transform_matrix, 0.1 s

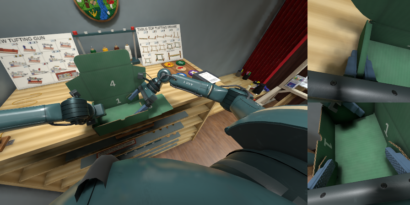R 469 -79 49, 0 79 -61, 100 -1 -2, 110. L 495 103 26, 58 0 -82, 2 -100 1, 9. Base. Camera 102 -32 428, 65 -28 -71, -39 -92 0
right matrix: 0.020 1.000 -0.004 0.469 0.609 -0.009 0.793 -0.079 0.793 -0.018 -0.609 0.049; gripper: 0.110
left matrix: 0.818 0.015 0.575 0.495 0.017 -1.000 0.002 0.103 0.575 0.009 -0.818 0.026; gripper: 0.009
base: 0.000 0.000 0.000

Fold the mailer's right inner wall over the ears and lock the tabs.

right matrix: 0.021 1.000 -0.004 0.470 0.609 -0.009 0.793 -0.084 0.793 -0.019 -0.609 0.048
left matrix: 0.817 0.024 0.576 0.498 0.023 -1.000 0.008 0.105 0.576 0.007 -0.817 0.018; gripper: 0.008
